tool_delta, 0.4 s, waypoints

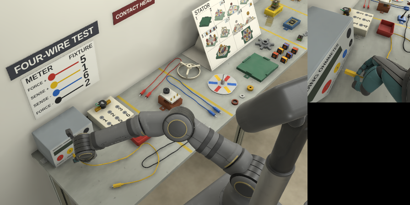R -281 1097 748, -65 76 4, 66 54 52, 0, tips 14 31 91, 16 46 92, 5 37 56. Base. Camera 1130, 0 72 69, 100 1 0

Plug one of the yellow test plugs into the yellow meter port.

R508498503501507499500t500502499i501496498m500500499
